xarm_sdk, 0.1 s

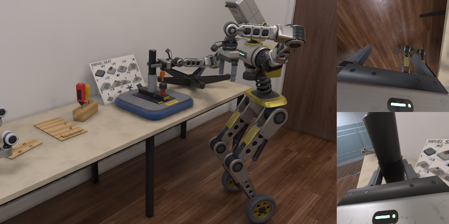R 550 -399 945, 98 18 1, 18 -98 1, 52. L 388 381 1087, 0 0 -100, 0 -100 0, 110. Base. Camera 1104 1779 1528, -28 -88 -38, -96 29 2
right.set_servo_cartesian([550.5, -398.9, 945.0, 64.1, -89.1, 126.3])
right.set_gripper_position(399)
left.set_servo_cartesian([388.2, 380.8, 1086.7, -179.9, 0.0, 0.1])
left.set_gripper_position(850)
base.move(0.0, 0.0, 0.0)

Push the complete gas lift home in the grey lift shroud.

right.set_servo_cartesian([546.0, -381.8, 944.5, 75.9, -88.4, 114.9])
right.set_gripper_position(324)
left.set_servo_cartesian([387.5, 382.7, 1086.2, -180.0, -0.1, 0.1])
